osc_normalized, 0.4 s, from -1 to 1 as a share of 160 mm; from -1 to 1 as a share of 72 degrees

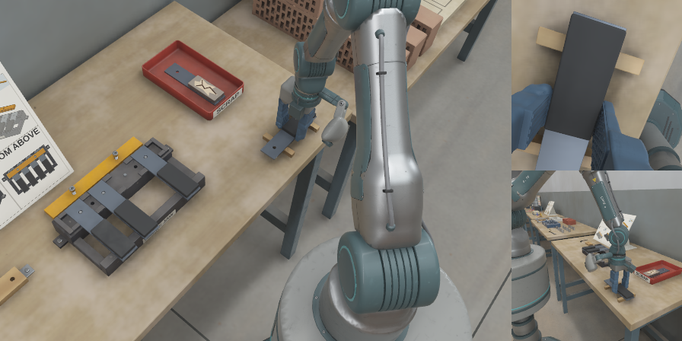R 349 -388 24, -1 1 -100, -99 13 1, 40. Base. Camera 64 423 1093, 24 -51 -83, -85 -52 6

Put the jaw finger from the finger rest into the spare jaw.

[0.005, 0.001, 0.115, 0.000, 0.000, 0.000, 0.32, 0.000, 0.000, 0.000]
